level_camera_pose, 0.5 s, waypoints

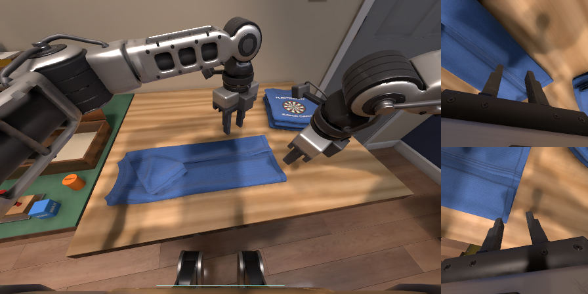R 187 291 232, -4 97 24, 77 -12 63, 41. L 38 283 330, 0 100 0, 76 0 65, 40. Base. Head 0 49. Camera 1200, 0 75 66, 100 0 0
R547573308496597524577488563041 L509571333500600500576500565040 B500500500 E500500

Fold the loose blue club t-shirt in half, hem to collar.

R540581305496597525599500515041 L534581339500600500599500516040
